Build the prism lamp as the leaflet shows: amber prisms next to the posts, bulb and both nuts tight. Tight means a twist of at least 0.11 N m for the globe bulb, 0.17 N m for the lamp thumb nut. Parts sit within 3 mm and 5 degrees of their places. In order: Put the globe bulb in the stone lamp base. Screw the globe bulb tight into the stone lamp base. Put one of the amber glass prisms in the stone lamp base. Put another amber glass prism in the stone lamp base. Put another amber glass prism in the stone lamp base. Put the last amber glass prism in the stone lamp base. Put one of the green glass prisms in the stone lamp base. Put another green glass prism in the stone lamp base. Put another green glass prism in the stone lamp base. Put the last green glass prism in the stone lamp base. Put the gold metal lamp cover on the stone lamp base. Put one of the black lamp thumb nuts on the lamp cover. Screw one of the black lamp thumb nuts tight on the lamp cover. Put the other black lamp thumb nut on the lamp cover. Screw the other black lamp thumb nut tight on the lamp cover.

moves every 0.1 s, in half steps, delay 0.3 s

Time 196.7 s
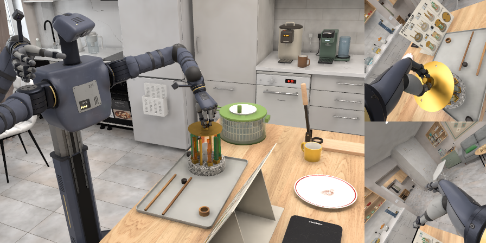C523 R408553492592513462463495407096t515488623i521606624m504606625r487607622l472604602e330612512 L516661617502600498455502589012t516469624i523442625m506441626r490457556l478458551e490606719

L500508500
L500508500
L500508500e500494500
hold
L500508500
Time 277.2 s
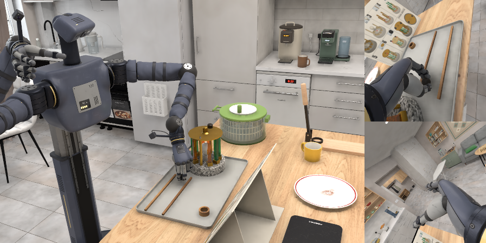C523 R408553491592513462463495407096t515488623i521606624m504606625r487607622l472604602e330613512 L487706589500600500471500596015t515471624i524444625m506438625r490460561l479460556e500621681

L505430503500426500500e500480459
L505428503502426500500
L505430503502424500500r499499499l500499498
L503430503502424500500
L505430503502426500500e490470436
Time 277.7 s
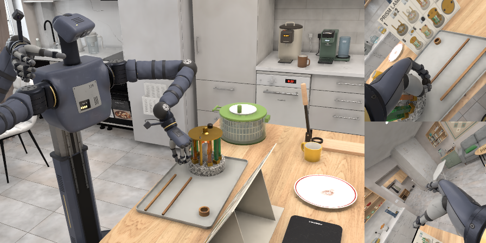C523 R408553492592513462463495407096t515488623i521606624m504606625r487607622l472604602e330613512 L488687590500600499423500564015t515471624i523444625m506438625r490459557l479459553e501616678

L507432502502426501500t499490498i499503499r500498499e486452437
L510436506502424501500e481432443
L517444510502424500500e478422452
L527458518502426500500e477426467
L537470524500426500500e478434479
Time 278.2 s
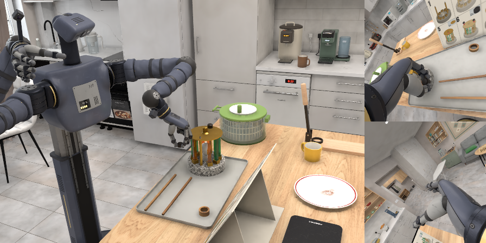C523 R408553492592513462463495407096t515488623i521606624m504606625r487607622l472604602e330613512 L490669591500600499400500500015t515471624i523444625m506438625r490458556l478458551e499608663

L549484531500424500500e480444486
L556492535500426502500e481450488
L556498535500430502500e488472493
L552498532500436500500e497494497
L539500525502452500500
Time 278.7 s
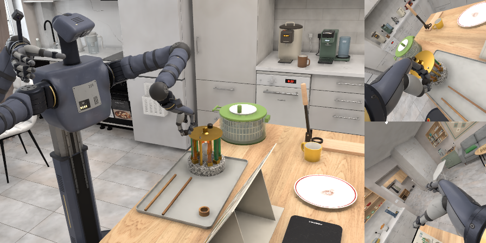C523 R408553491592513462463495407096t515488623i521606624m504606625r487607622l472604602e330613512 L498659596500600499423500436015t514471624i523444625m506437625r490457556l478458551e493590656

L527500518502468500500
L513500509500484500500
L503500503
hold
hold
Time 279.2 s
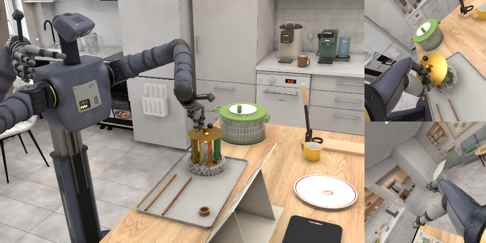C523 R408553492592513462463495407096t515488623i521606624m504606625r487607622l472604602e330613512 L510658604500600500466500406015t514471624i523444625m506437625r490457556l478458551e493588655

hold
hold
L504514499
L506526500i500502499m500507497
L508532500
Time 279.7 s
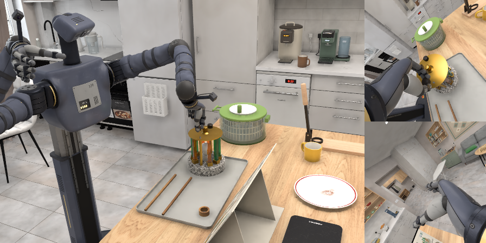C523 R408553491592513462463495407096t515488623i521606624m504606625r487607622l472604602e330613512 L510658604500600500466500406015t514471624i523444625m506437625r490457556l478458551e493588655

L508528498
L504522499t500493498i500501500m500505498
L500514500r500500501l500500501
L498510500
L498510500r500501501
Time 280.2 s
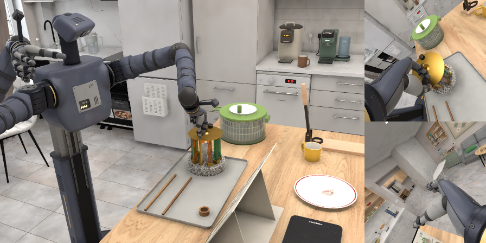C523 R408553491592513462463495407096t515488623i521606624m504606625r487607622l472604602e330613512 L512665604500600500466500406015t514471624i523444625m506438625r490457556l478458551e493591654

hold
L500502500
Lt500493498i500502499
Lt500492498i500503499m499507497
Lt500491498r500499499
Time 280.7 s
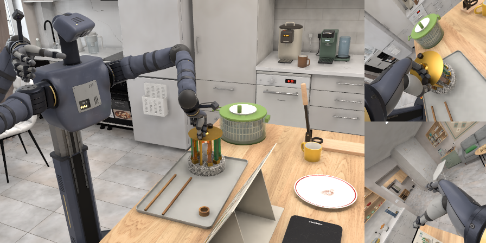C523 R408553492592513462463495407096t515488623i521606624m504606625r487607622l472604602e330613512 L512667604500600500466500406016t514471624i524443625m507437625r490458557l478458552e494593654

L500502500500508500500t500494499i499501500m499506498
L500504498500516500500m500505498
L500502498500524500500r500500501
L500502498500532500500t500493498i500503499m500506498
L499504496500536500500t499492498r499500500e499486511
L499502496500538500500r500500499
L499502496500538498500
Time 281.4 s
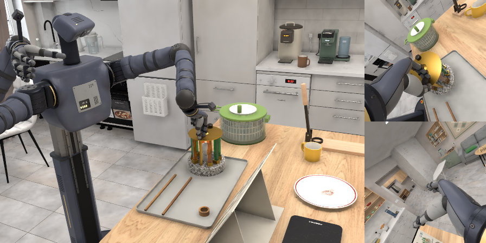C523 R408553492592513462463495407096t515488623i521606624m504606625r487607622l472604602e330613512 L512667604500600500451500413015t515471624i524443626m506437625r490457557l478458552e494592656

L499502496500538500500l501500499
L499502496500538500500
L500502498500538500500
L500502498500534500500
L499502496500530500500
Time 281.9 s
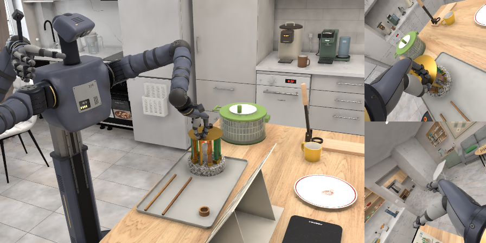C523 R408553492592513462463495407096t515488623i521606624m504606625r487607622l472604602e330613512 L511667603500600500426500432015t514470624i524443625m506437625r490457556l478458551e494589659

L500502498500524500500e499490513
L500502498500518500500
hold
Lt500494498i499501499
Lt500493498i499502499
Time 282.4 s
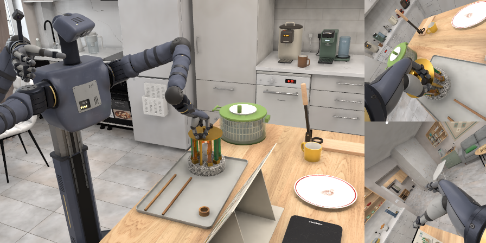C523 R408553492592513462463495407096t515488623i521606624m504606625r487607622l472604602e330613512 L511667603500600500411500455015t514470624i524444625m506437625r490457556l478458551e495588664

Lm500507497
Lt500495499i500502500m500505498
Lt500498500i500501500m500502500
Lt500501500i500499500m500499500
Lt500502500i500497500m500498500
Lt500503500i500496500m500497500
Lt500505500i500495500m500496500
Lt500505500i500489500m500493500r500501502l500501503
Lt501503500i500490500m500496500r500502506
Lr500501504l501502506
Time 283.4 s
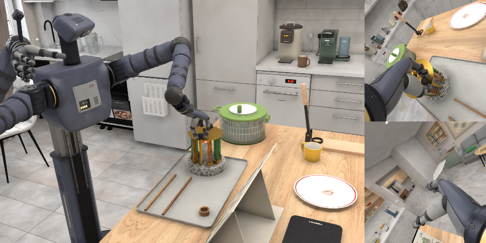C523 R408553491592513462463495407096t515488623i521606624m504606625r487607622l472604602e330613512 L511668603500600500410500457019t514472624i524441625m506435625r490457556l478458551e495587665

Ll500501503
Lr500500502
Ll500500502
hold
L498500500500492500500r500500502
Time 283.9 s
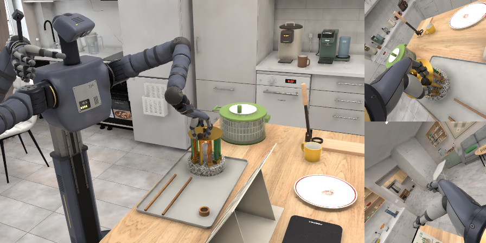C523 R408553491592513462463495407096t515488623i521606624m504606625r487607622l472604602e330613512 L511668602500600500410500457032t515477624i524430625m506429625r490459561l478460556e495587665

L499500502500484500500l500500502
L498500500500476500500r500500502
L498500500500468500500
L499500502500464500500r500501502
L499500502500464500500
L497500503500466500500
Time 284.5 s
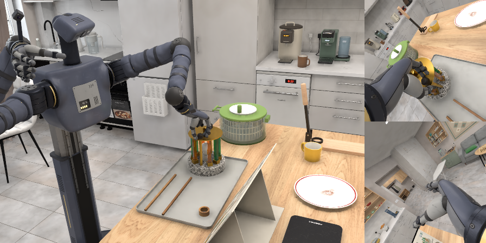C523 R408553492592513462463495407096t515488623i521606624m504606625r487607622l472604602e330613512 L511668603500600500415500447032t515477624i524430625m506429625r490459564l478461559e495588663

L499500502500466500500
L499500502500464500500e495502481
L499500502500464500500
L499500502500466500500
L497500503500468500500
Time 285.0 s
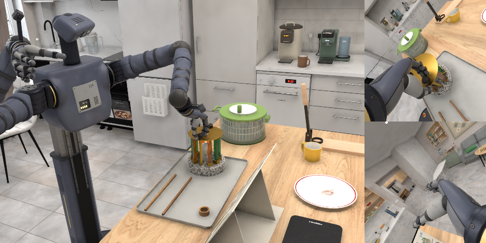C523 R408553491592513462463495407096t515488623i521606624m504606625r487607622l472604602e330613512 L510668603500600500436500423032t515477624i524430625m506429625r490460566l478461559e494590658

L499500502500474500500
L500500500500482500500
L500500500500490500500
hold
hold
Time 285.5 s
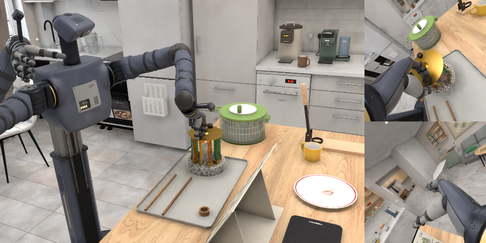C523 R408553491592513462463495407096t515488623i521606624m504606625r487607622l472604602e330613512 L510668604500600500462500407032t515477624i524430625m506429625r490460566l478461559e494592654

Lt500497500i500504500m501504500
Lt500496500i500505500m501505500
Lm500505500
Lt500497500i500505500m500505500
Lt500497500i500505500m500505500
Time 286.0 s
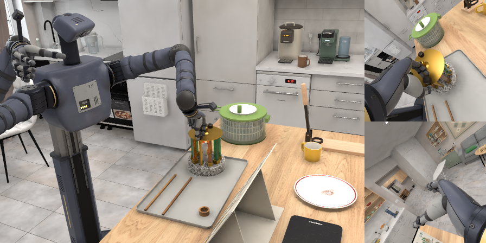C523 R408553491592513462463495407096t515488623i521606624m504606625r487607622l472604602e330613512 L510668604500600500466500406029t515476624i524431625m506431625r490460566l478461559e493593653

Lt500497500i500505500m500501500
Lt500497501i500499500m500499500
Lt500496500
Lt500498499i499504499m500504499
Lt500495498i499508498m500507498r500500497l501500498
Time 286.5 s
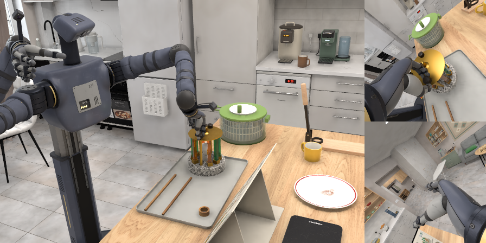C523 R408553492592513462463495407096t515488623i521606624m504606625r487607622l472604602e330613512 L510668604500600500466500406020t515471624i524437626m507436626r490460566l478461559e494593654

L500500502500504500500t500495498i499509498
L500500500500524500500i499506498l501499497
L500500498500548500500t501493499i499505499r500500497
L498498499500576500500t501494499i499504499m499503499l500500498e503476534
L500498498500596500500t501493498m499504498r500500497l500500498
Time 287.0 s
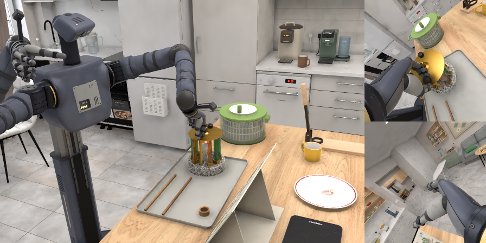C523 R408553492592513462463495407096t515488623i521606624m504606625r487607622l472604602e330613512 L510668604500600500460500408018t515470624i524438625m507437625r490460563l479460557e494592654

L500500498500606500500t500494498i499506498r500500497l500500498
L500500498500606500500l500499498e507482579
L498500499500606500500r500499497l500499498e513508594
L498498499500606500500
L498498499498606500500i499504499l500499498
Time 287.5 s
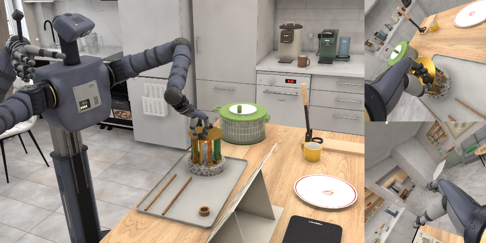C523 R408553492592513462463495407096t515488623i521606624m504606625r487607622l472604602e330613512 L510668604500600500408500460017t516470624i524438625m506437625r491460560l479460554e495588665

L498498499498606500500r499499499e500540607
L498498499500600500500
L498498500500596500500
L498500499498586500500m501504499r500499499e489510548
L498498499498574500500
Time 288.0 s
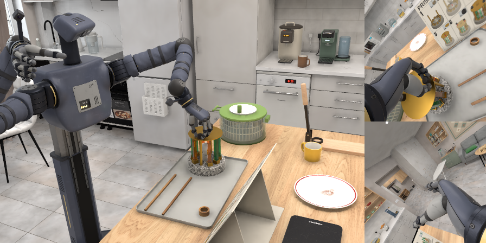C523 R408553492592513462463495407096t515488623i521606624m504606625r487607622l472604602e330613512 L510668604500600501416499554017t515470624i524438625m506437625r490459557l478458551e497593691

L498498499500568500500
L500498498500568500500e503532512
L500498498498568500500e507556511
L498498500498570500500e509564502
L498498500500574500500
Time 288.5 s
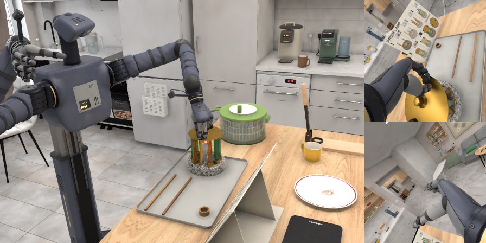C523 R408553492592513462463495407096t515488623i521606624m504606625r487607622l472604602e330613512 L510668604500600501472499596017t515471624i523439625m506438625r490458556l478458551e495597703

L500500500500584500500t499492498r500499500
L500500500500592500500
L498500499500598500500
L500500498500604500500
L500500498500608500500
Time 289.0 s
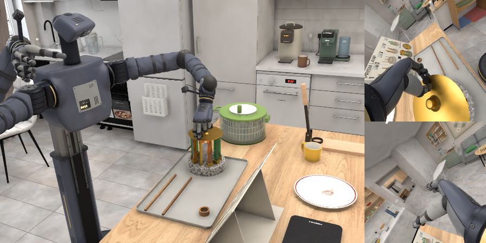C523 R408553492592513462463495407096t515488623i521606624m504606625r487607622l472604602e330613512 L510668604500600500541500591017t516471624i523439625m507438625r490457556l478458551e498610700

L500498498502604500500e503502396
L498498499502586500500
L498498499501564498500
L498498499501534498500
hold
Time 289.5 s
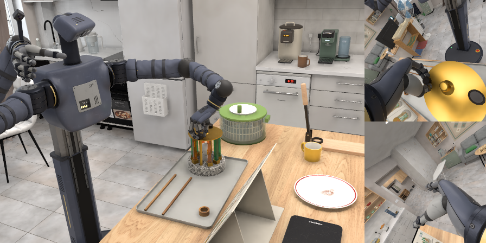C523 R408553492592513462463495407096t515488623i521606624m504606625r487607622l472604602e330612512 L510668604499600499599501516018t516471624i523439625m507438625r490457556l478458551e501614674

Lt497492498i500502499m499502499
hold
Lt498494499i500501500
Lt500498500m501501500
L500498498501492498500t501501500i500499500m501499500
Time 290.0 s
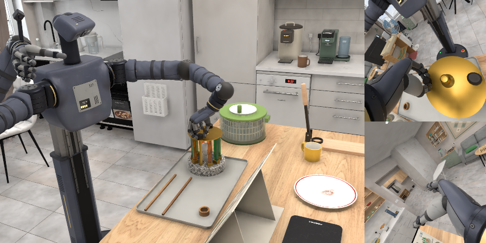C523 R408553492592513462463495407096t515488623i521606624m504606625r487607622l472604602e330612512 L510668604499600499600501501018t516471624i524439625m506438625r490457556l478458551e500615669

Re500502500 L500494498501470498500t500502500i500498500m501498500e502490524
L500492500502446500500t500503500i500496500m500496500
L500492502500420500500t499504500i500494500m500494500
L500496502500400500500t499505500i500493500m500493500r500500503l500500503e496490600
L501498504500392500500r500501504l500502505
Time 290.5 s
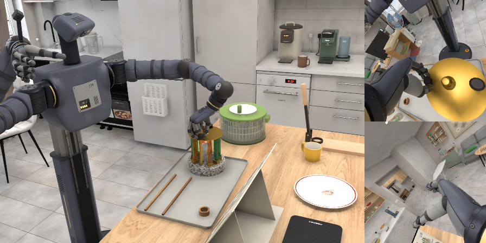C523 R408553491592513462463495407096t515488623i521606624m504606625r487607622l472604602e330612512 L510667603500600500599500516022t516474625i524437625m507437625r490457556l478458551e500614672

L499498504500392498500t499501500r500504505l501503504
L498498500498400499500r500502505l501502504e482482585
L498498499498408499500r500500504l500500502e483468562
L500500500498416500500t500499500r500499503l500500503
L500500500498424500500r500500502
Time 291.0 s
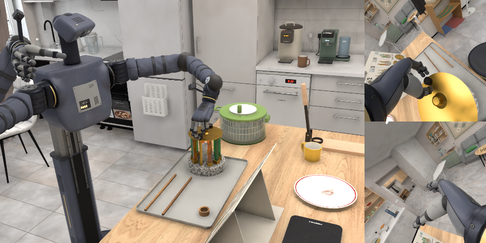C523 R408553492592513462463495407096t515488623i521606624m504606625r487607622l472604602e330613512 L510666604500600501548499588034t515479625i524430625m507429625r490460561l478460556e499612695

L500500500500428500500
L498500500500428500500m499500500r500501501
L498500500500426500500r500500501e501496496
L500500500500424500500
L502500500500418500500
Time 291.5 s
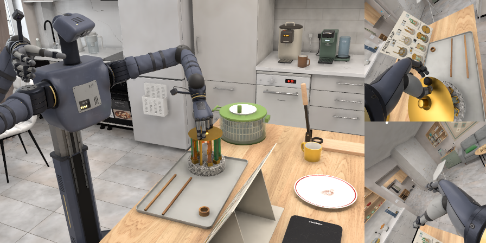C523 R408553492592513462463495407096t515488623i521606624m504606625r487607622l472604602e330613512 L510666604500600500477500597033t515477625i524429625m507429625r490460565l478461559e496605705

L501500498500408500500
L500500498500400500500e516486424
L500500498502394500500
L501498498502392500500
L500500500502390500500e504494394
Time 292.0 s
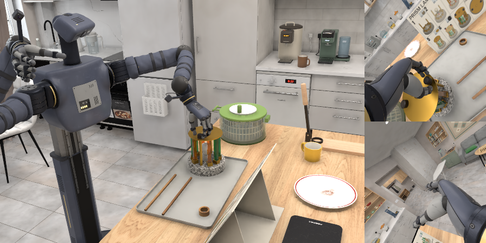C523 R408553492592513462463495407096t515488623i521606624m504606625r487607622l472604602e330613512 L510666604499600500411499546033t515477625i524429625m506429625r490460566l478461559e498603695

L500502500502390500500
L498502500502390501500e489480400
L496506501502398501500e481462408
L498506500502418500500e480462429
L498506500502444501500e484476454
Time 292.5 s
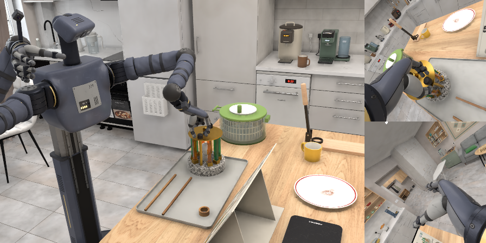C523 R408553491592513462462495407096t515488623i521606624m504606625r487607622l472604602e330613512 L510666604500600499409500459033t515477625i524429625m506429625r490460566l478461559e500602674

L500504500500472502500
hold
hold
hold
Lt500494500i500505500m500505500
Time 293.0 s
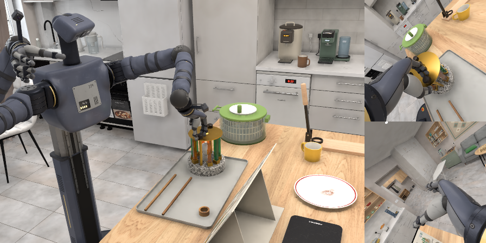C523 R408553491592513462463495407096t515488623i521606624m504606625r487607622l472604602e330613512 L510668604500600500443500418033t515477625i524429625m506429625r490460566l478461559e496595659

hold
Li500505500m500505500
L500500502t500495500i500505500m500505500
Lt500496500i500505500m500505500
Lt500496500i500501500m500505500
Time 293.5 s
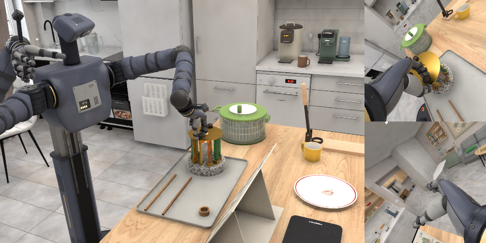C523 R408553491592513462463495407096t515488623i521606624m504606625r487607622l472604602e330613512 L510668604500600500443500418024t515473625i524434625m506433625r490460566l478461559e496595658

Lt500498499i499502499m500501499
Lt500494498i499503499m500503498r500500499l500500499
Lt500491497i499505498m500504497r500500497l501500497
Li499505499m500505498
L498498500500512500500r500500497
L498498500500534500500r500500497l501499498
L500500502500562500500l500500498e503480536
